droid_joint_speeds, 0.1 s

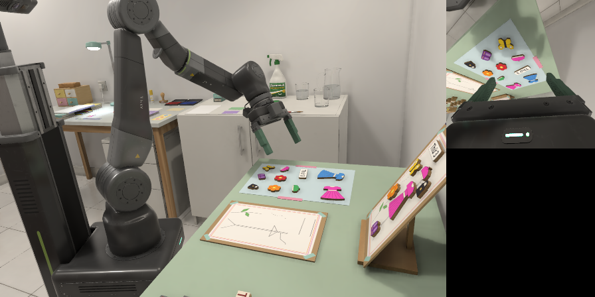R joints -39 21 100 -38 62 106, 495 130 78, 37 -41 -84, 74 68 0, 110. Torso joints 245. Base. Camera 414 -759 391, -10 94 -33, 99 7 -10

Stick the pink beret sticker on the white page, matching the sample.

[0.09, 0.08, 0.24, -0.14, -0.46, -0.12, 0.36, 0.001, 0.000, 0.000, 0.00]
